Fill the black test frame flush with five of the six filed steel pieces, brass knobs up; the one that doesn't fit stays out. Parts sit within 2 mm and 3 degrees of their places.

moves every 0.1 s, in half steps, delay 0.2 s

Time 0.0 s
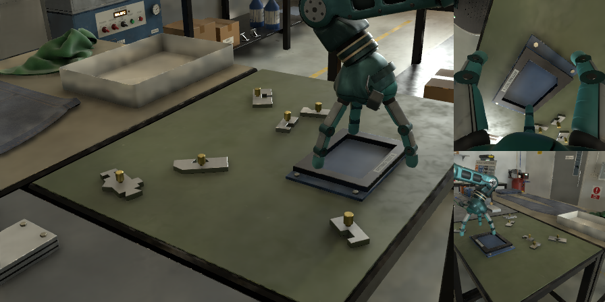C527 R553605454500600500418500557148t500416653i573542653m427542653e587522428

hold
R495500494500508500500t500506500i495497500m505497500
R487500484500522500500t500512500i490494500m510494500
R475500468500540500500t500511500i490494500m510494500
R463500454500558500500t500509500i491495500m509495500
R457500446500570500500t500506500i491495500m509495500
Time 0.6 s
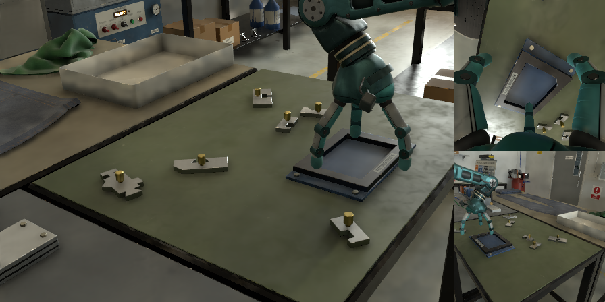C527 R552605453500600500422500563139t500422653i567539653m433539653e587521427

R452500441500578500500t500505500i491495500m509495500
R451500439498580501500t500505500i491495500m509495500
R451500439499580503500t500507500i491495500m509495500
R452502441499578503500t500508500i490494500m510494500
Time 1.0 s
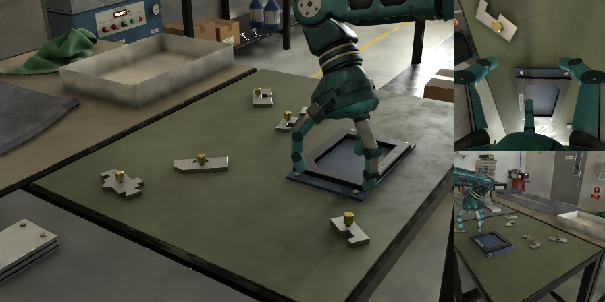C527 R541605440501600501468500595111t500433653i554531653m446531653e588526423

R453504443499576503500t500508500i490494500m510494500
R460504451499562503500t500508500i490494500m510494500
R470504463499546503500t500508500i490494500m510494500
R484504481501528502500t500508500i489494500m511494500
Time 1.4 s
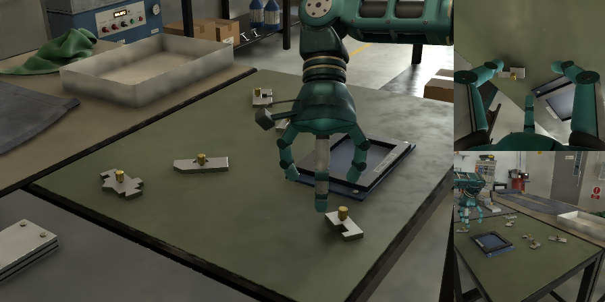C527 R533605429501600500518500598090t500442653i544525653m456525653e592535414

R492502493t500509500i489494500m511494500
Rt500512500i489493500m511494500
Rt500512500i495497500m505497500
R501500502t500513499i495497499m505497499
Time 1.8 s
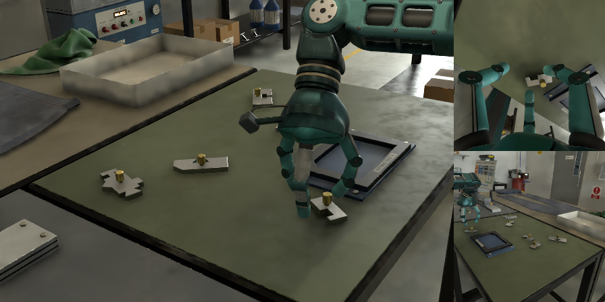C527 R528606424500600500540500592061t500454653i530517653m470517653e594538410

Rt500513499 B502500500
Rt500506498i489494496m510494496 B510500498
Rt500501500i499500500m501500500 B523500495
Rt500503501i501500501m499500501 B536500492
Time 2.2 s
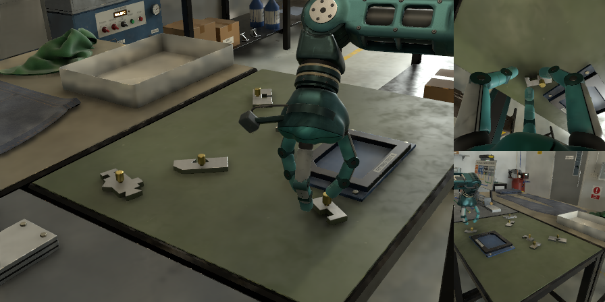C527 R528606424500600500540500592043t500468652i525514652m475514652e593539411

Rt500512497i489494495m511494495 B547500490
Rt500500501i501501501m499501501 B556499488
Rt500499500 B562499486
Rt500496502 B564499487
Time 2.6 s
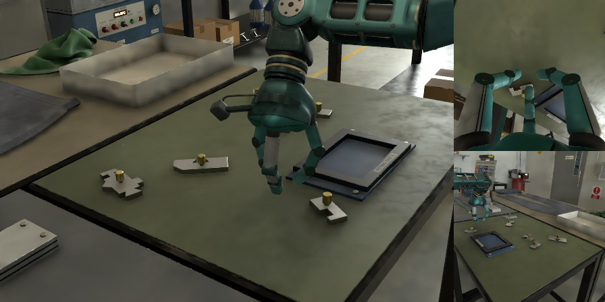C527 R518605434500600501542500591031t500475652i520511651m480512651e583539420

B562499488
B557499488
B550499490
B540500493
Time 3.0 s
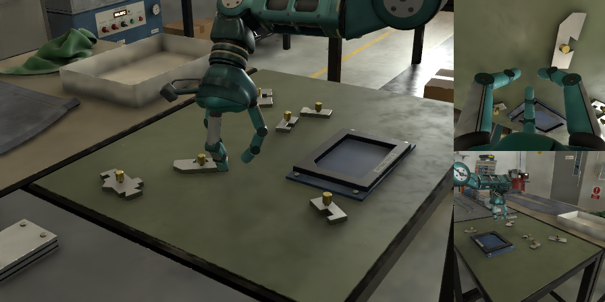C527 R498606456500600500545500589036t500473653i522513653m477513653e563539439

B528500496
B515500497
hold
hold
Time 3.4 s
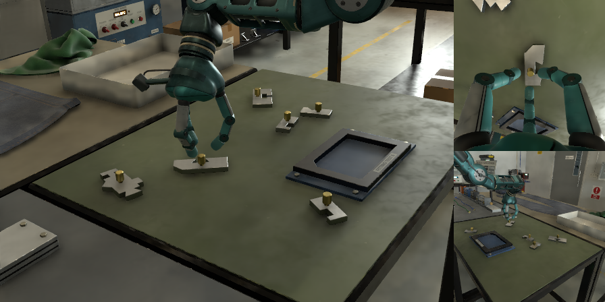C527 R485606471500600500547500588036t500473653i523513653m477513653e550538451

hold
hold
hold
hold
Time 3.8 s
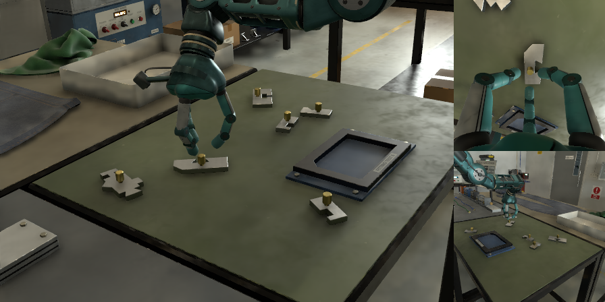C527 R486605471500600500548500588036t500473653i523513653m477513653e549538452

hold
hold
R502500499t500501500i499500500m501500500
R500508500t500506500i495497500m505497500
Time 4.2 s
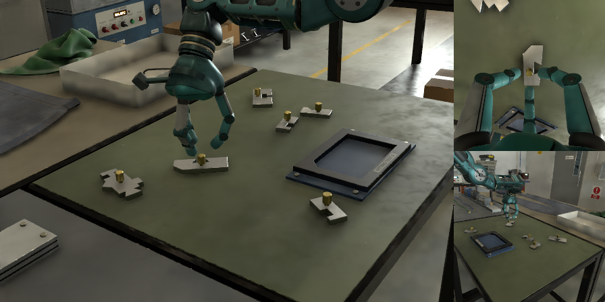C527 R485606471500600500548500588036t500473653i523513653m477513653e549539452

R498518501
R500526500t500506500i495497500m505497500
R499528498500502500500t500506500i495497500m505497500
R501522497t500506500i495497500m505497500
